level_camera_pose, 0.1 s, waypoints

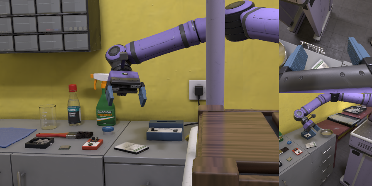R -45 224 1136, 15 63 -76, -95 -11 -28, 94. Camera 413, -1 18 98, 100 3 0
R489556534515563424405489472094

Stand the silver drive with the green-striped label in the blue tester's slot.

R487570551546568443425495434094
